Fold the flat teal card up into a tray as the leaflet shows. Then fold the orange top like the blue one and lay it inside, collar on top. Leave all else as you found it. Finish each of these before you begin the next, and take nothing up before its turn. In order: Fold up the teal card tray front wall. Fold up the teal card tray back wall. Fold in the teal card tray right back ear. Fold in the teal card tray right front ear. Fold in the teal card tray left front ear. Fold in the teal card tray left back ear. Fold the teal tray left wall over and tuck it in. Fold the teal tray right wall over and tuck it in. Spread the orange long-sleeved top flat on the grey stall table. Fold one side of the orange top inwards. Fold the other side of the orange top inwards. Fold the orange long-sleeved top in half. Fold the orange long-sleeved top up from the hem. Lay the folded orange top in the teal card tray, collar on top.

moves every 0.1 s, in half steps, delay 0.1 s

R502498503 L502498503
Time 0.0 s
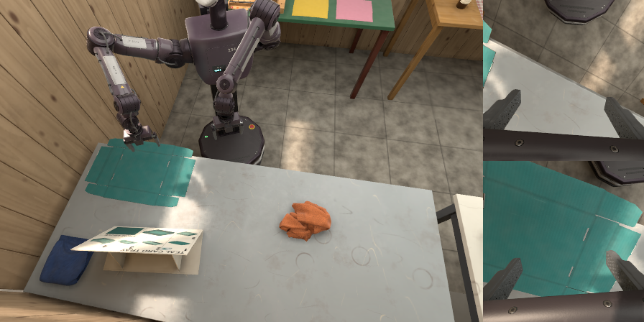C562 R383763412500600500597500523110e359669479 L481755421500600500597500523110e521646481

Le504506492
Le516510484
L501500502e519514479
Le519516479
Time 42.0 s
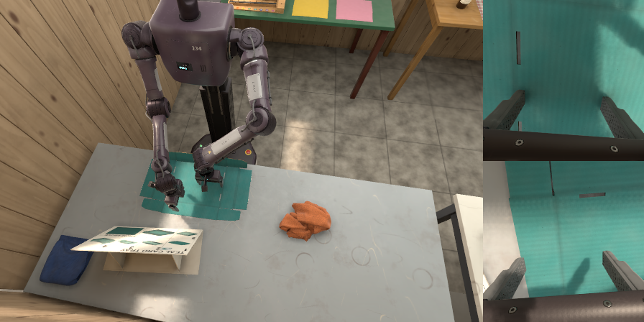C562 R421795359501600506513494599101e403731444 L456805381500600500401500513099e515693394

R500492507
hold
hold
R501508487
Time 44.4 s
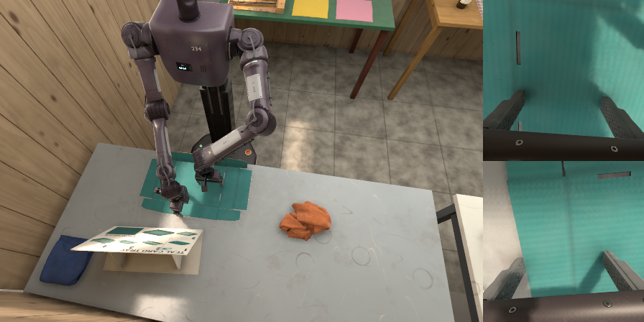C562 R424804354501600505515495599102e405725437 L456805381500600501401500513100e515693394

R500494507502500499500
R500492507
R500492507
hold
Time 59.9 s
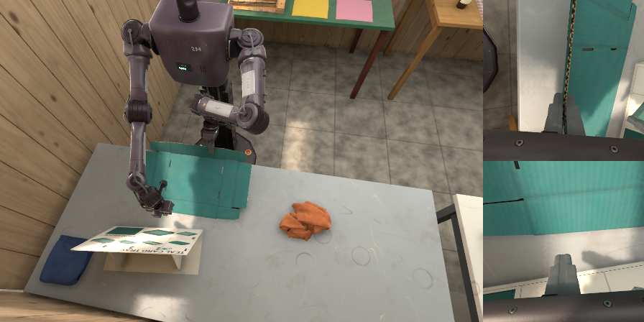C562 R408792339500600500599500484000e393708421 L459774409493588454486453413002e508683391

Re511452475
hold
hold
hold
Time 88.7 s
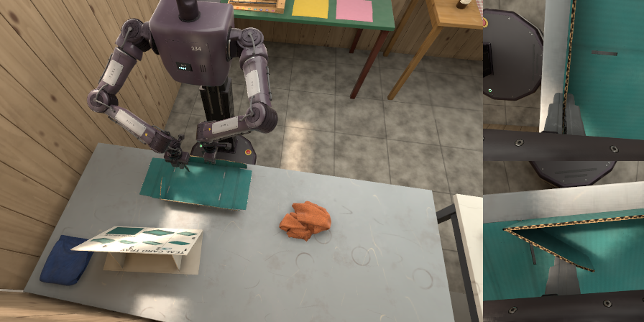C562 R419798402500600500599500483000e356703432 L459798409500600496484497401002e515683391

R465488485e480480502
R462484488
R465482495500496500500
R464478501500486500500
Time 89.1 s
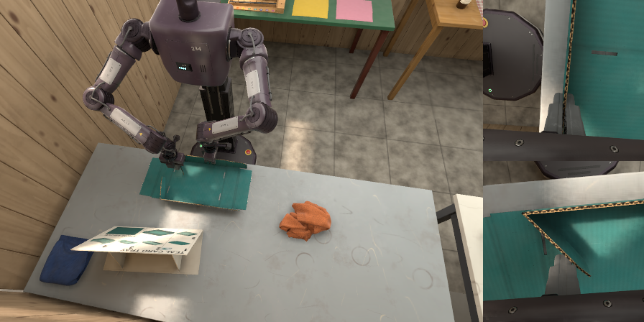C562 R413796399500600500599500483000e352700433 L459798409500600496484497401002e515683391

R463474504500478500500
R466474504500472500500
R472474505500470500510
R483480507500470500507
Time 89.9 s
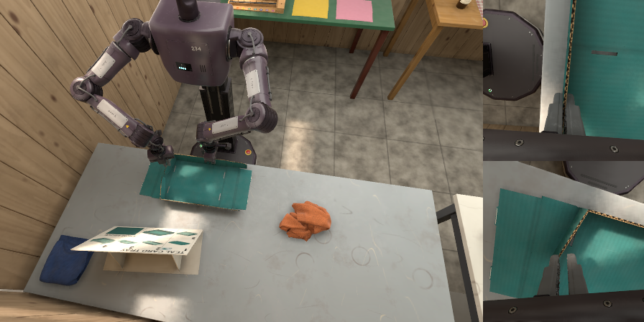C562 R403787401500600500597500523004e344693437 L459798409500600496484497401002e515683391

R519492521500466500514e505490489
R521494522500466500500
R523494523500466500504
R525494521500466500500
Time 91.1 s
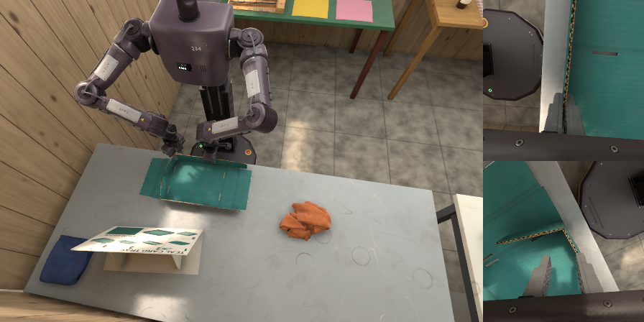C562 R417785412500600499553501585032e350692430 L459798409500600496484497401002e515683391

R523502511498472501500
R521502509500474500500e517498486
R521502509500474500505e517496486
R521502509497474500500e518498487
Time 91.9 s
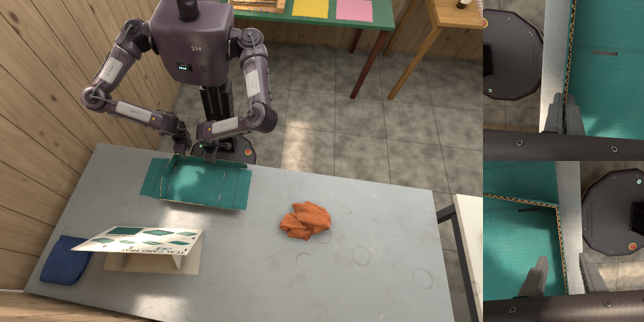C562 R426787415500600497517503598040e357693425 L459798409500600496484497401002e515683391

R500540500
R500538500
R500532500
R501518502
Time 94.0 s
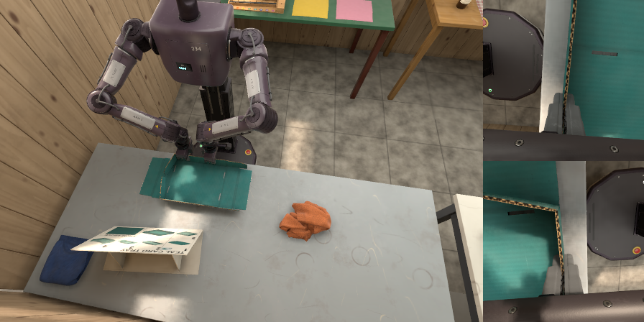C562 R425799415499600497517504599002e359698426 L459798409500600497484497401005e515683391

hold
hold
hold
L500486503
L502464503
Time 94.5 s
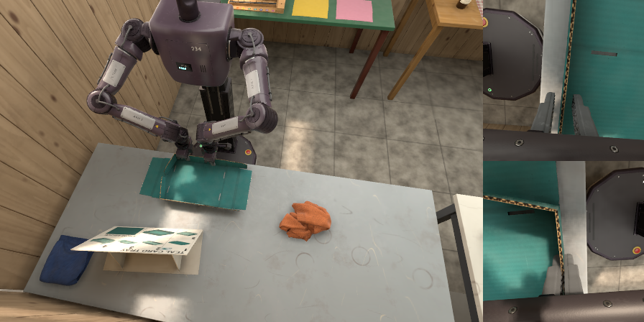C562 R425799415499600496517504598002e359698426 L459798409500600497484497401022e515683391

L506452501
L506452501
L510464503
L512478504
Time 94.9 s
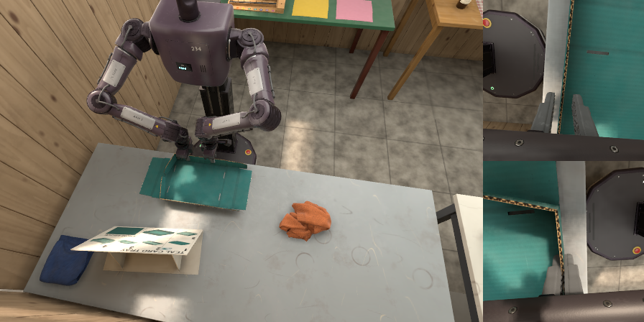C562 R425799415499600496517504598002e359698426 L460789409500600497484497401022e518678391

L520490503500502500495e516486501
L528496505503502500500e522486504
L540500508503500500492
L549500510
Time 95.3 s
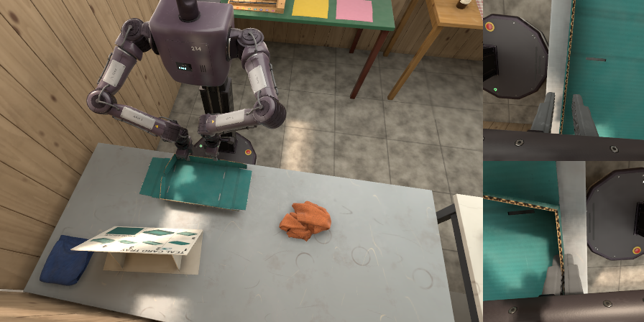C562 R425798415499600497517504598002e359698426 L464786409500600497484497401022e523675391

L555500508502500499500e558500516
L559500507503500498495e569510525
L558500506e568506527
L557502501e573508534
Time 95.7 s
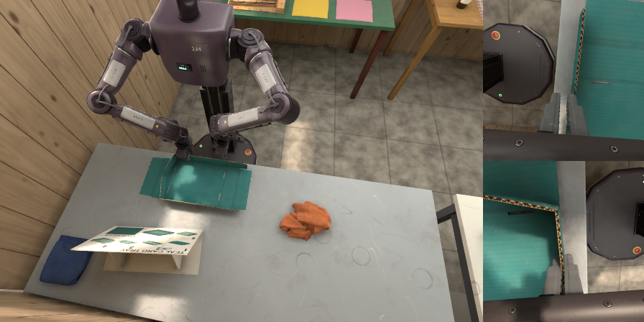C562 R425798415499600496517504598002e359698426 L476786411500600499484499401008e536675395

L558506498e572510540
L561510496500500500500e571512548
L552516497500500500497e557512543
L538522498e531510527
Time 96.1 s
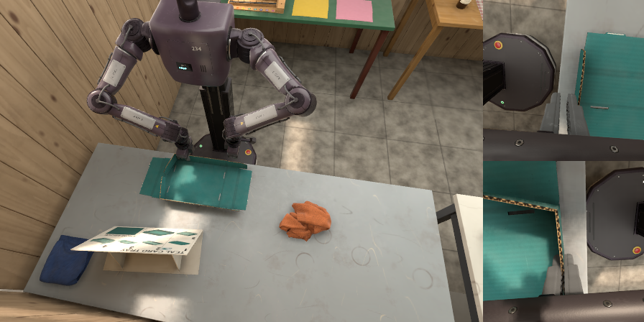C562 R426798415499600496517504598002e359698426 L489787410500600500484500401008e552677405

L519530496
L504542492
L496538481
L492520464
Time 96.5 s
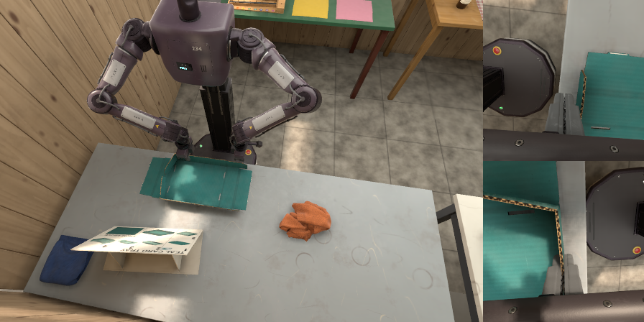C562 R426798415499600496517504598002e359698426 L495795409500600500484500401001e555681408

L488504452500500500500
L484500450
L480498451
L472498456
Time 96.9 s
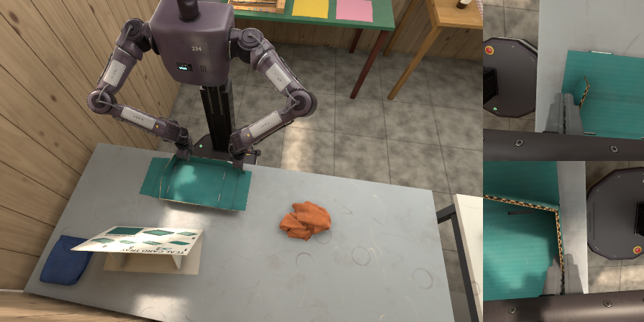C562 R426798414499600496518504598002e359698426 L492798399500600500484500401001e551682405

L465498464
L459498473e457500474
L456498480
L455498485
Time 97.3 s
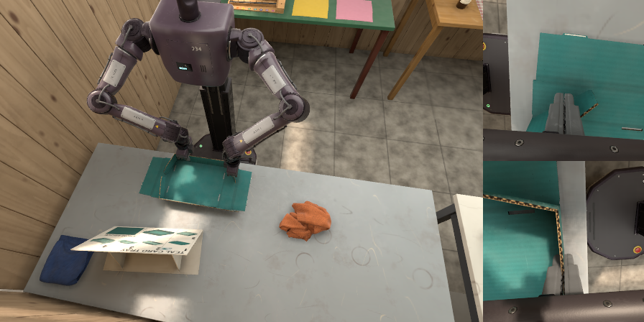C562 R426799414499600496518504598002e359698426 L485798391500600500484500401001e543682400

L454500494
L453498499
L456498504
L458500510
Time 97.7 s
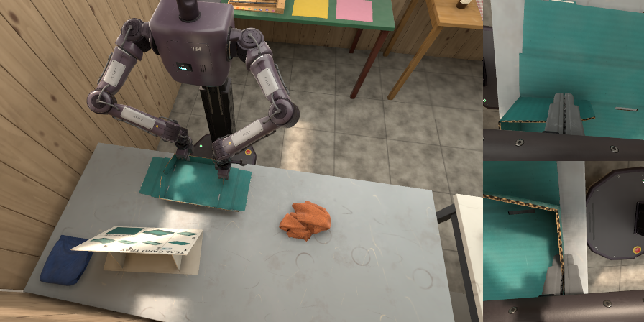C562 R425799415499600497518503598002e359698426 L475797388500600500484500401001e534684397

L460500516
L462500519
L465500523
L468498528
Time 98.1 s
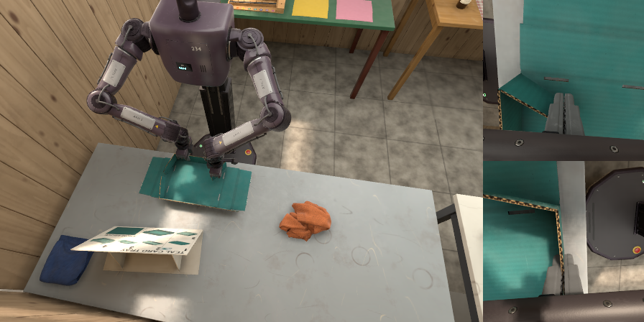C562 R425799415499600497518503598002e359698426 L466798391500600500484500401001e527687395

L477498523e479502495
L489500513
hold
hold
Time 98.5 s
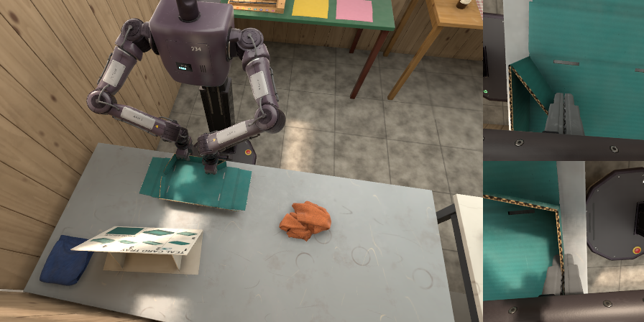C562 R425799415499600496517504598002e359698426 L461798395500600500484500401001e523688394

hold
hold
L515494490
L527488476
L533484474
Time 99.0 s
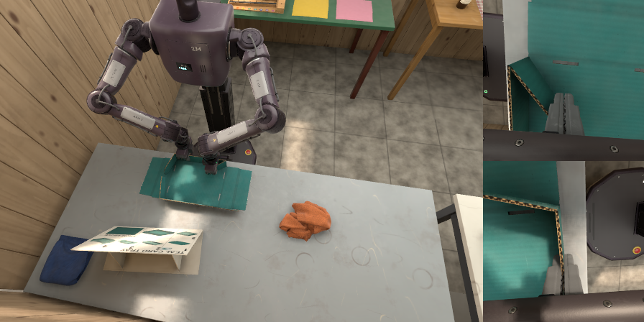C562 R425799415499600496517504598002e359698426 L462797394500600500484500401001e524687394

L533480481
L535476490
L537470493
L535470495
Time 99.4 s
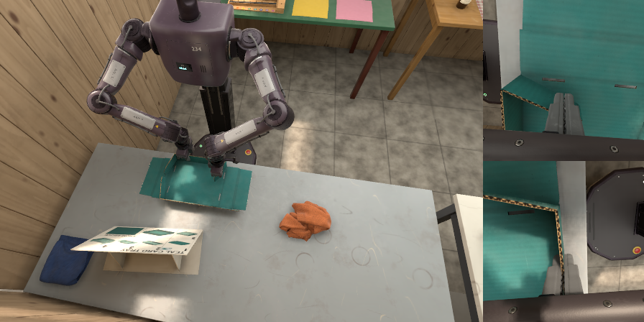C562 R425799415499600496517504598002e359698426 L469793389500600500484500401001e532683395

L534472496
L529480492
L524488485e515484504
L518490473e507482500
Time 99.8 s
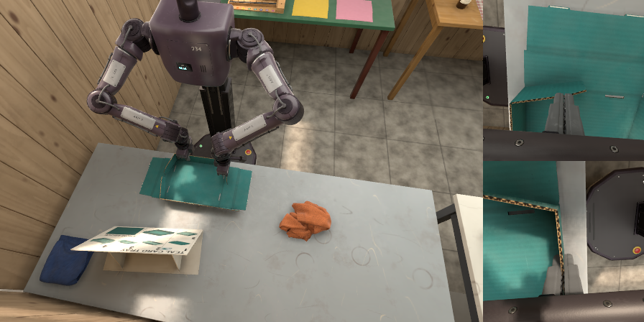C562 R426798415499600496517504598002e359698426 L477787387500600500484500401001e539679398

L514492461
L511492450
L508492443
L506494439
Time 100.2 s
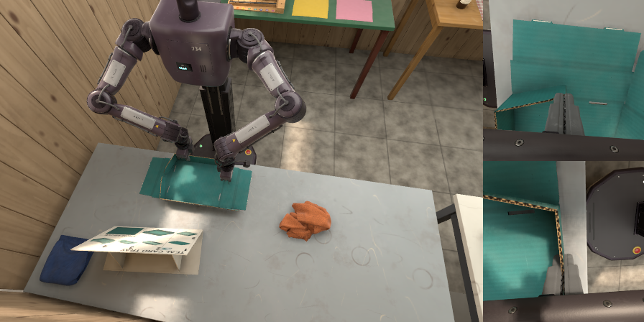C562 R426799415499600496517504598002e359698426 L480786379500600500484500401001e540677397

L505496438
L504496440
L504498443
L502498444
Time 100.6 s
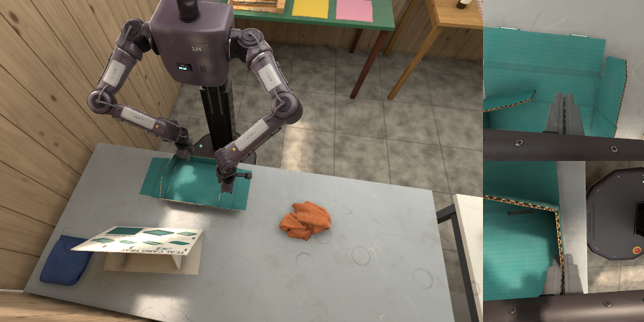C562 R426799415499600496517504598002e359698426 L482785365500600500484500401001e536676396

L501498443
L501500443e458500486
L501500446
L499500447
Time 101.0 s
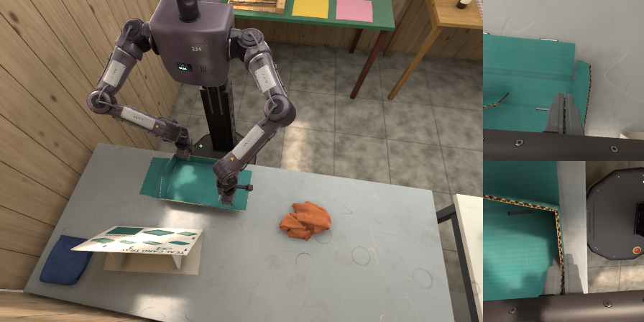C562 R426798415499600496517504598002e359698426 L482785351500600500484500401001e530676393

L498504452
L497520458
L497536468
L499548488
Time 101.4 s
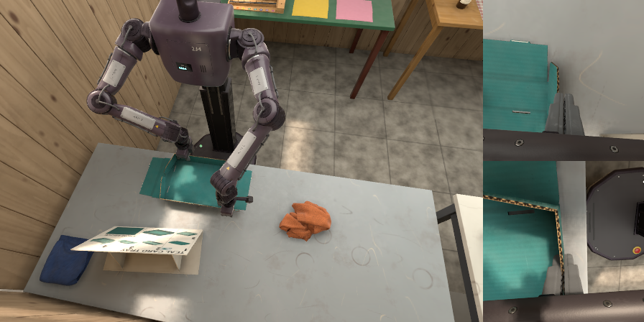C562 R425798415499600496517504598002e359698426 L482788340500600500484500401001e520679391

L501548509
L508532531
L512510545
L511500554
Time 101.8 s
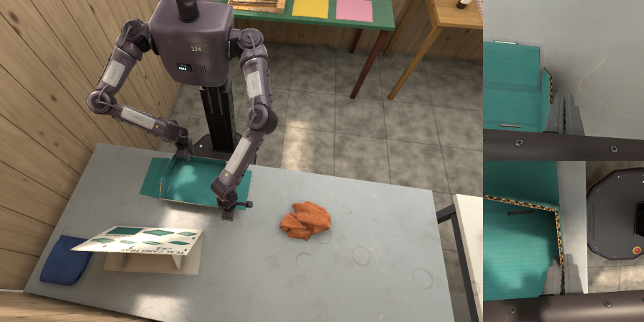C562 R425799415499600497517504598002e359698426 L482797341500600500484500401001e517685392

L507498559
L497500558
L487500554e514496502
L476500549e503496500
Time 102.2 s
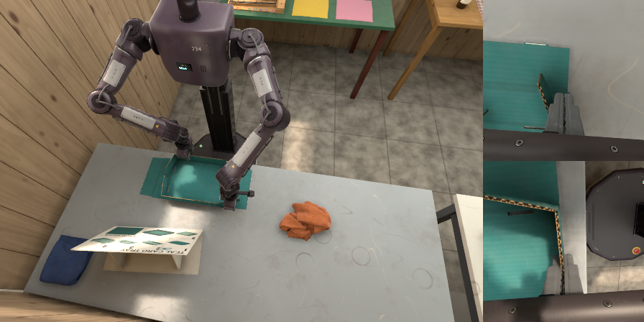C562 R426798415499600497517503599002e359698426 L484797352500600499484499401001e528684394

L470500544
L465500537
L463498531
L460498526
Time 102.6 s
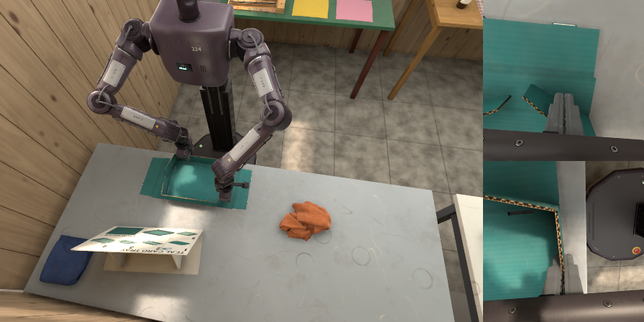C562 R425799415499600497517503599002e359698426 L477798362500600500484500401001e528684394

L457500523
L457498516
L455498510
L456498504
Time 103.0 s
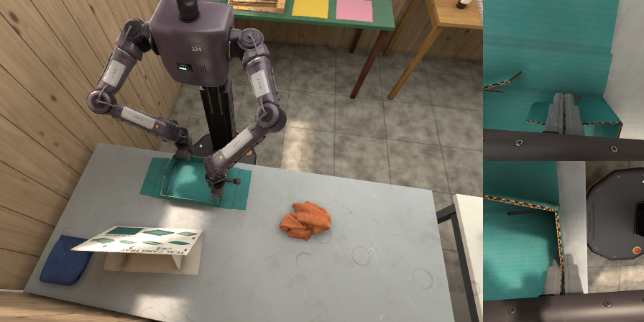C562 R425799415499600497517504598002e359698426 L468798366500600500484500401001e523685393

L458498500
L459498495
L463498489
L475498493
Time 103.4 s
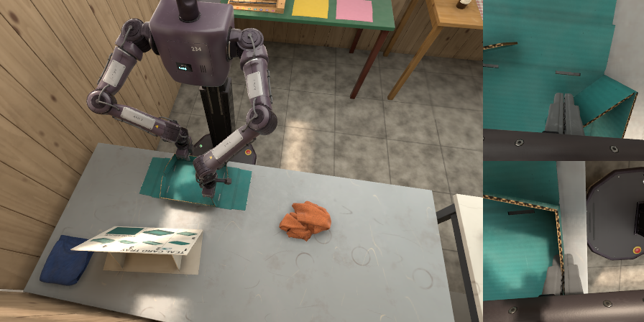C562 R425799415499600496517504598002e359698426 L459798365500600500484500401001e515687392

hold
hold
hold
hold
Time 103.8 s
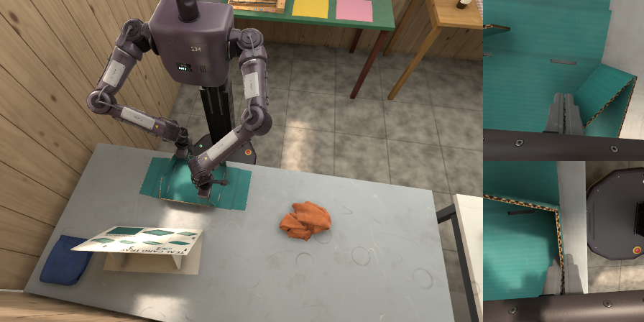C562 R425798415499600496517504598002e359698426 L456798364500600500484500401001e511688392

hold
L503498500
L504498499e493494497
hold
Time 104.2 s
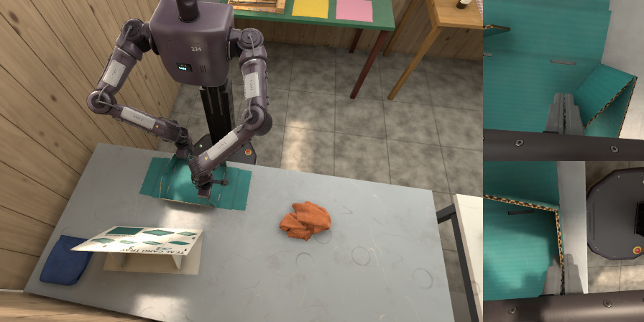C562 R425799415499600496517504598002e359698426 L456797364500600500484500401001e512688392

hold
L500500503
hold
L510496507
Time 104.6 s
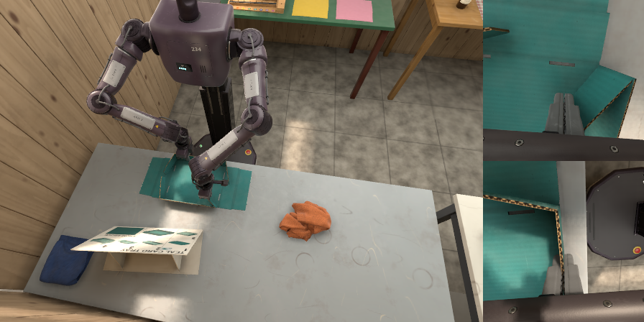C562 R425799415499600496517504598002e359698426 L456798364500600500484500401001e511687392

L528490519
L543482519500502500500
L546478509500504500500
L543476499500510500500
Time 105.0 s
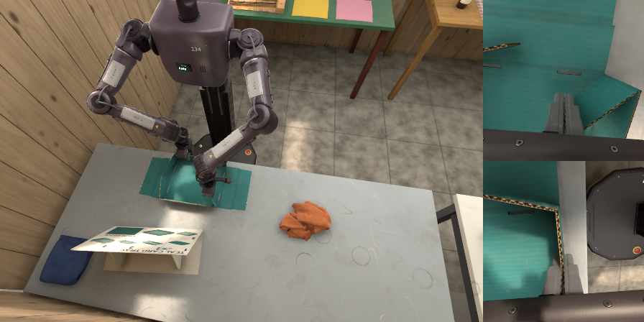C562 R425799415499600496517504598002e359698426 L461796367500600500483500401001e518685392

L541470493500518500500
L542468490501522502500
L541474493501524502500
L539480497502526503500
